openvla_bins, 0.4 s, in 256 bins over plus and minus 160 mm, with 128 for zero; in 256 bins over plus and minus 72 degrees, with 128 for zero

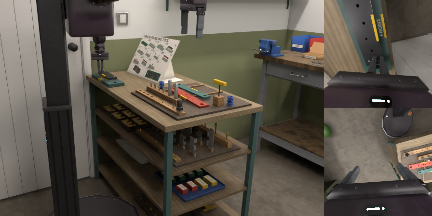R 102 -260 1135, -1 95 33, -34 -31 89, 110. L -407 -251 2186, -1 95 32, -98 5 -20, 9. Base. Camera 1361, 1 -95 -33

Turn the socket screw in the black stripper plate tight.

128 128 128 128 128 128 255 127 129 128 127 207 154 0 128 128 128
